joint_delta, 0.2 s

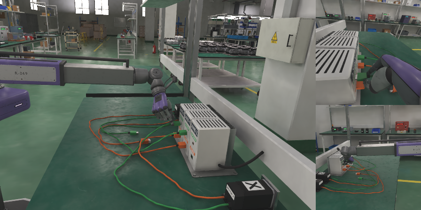R joints -27 87 273 -45 -82 134, 836 241 104, 53 3 -85, -1 -100 -4, 0, tips 14 39 122, 15 67 123, 7 33 76, -8 29 70, -17 31 62. Torso joints 611. Base. Camera 996 -692 499, -23 92 -32, 97 25 4

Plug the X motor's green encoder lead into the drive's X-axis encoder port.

R500503509505486485500t502508497i501490498m500499497r500500496l501500499 B500500500
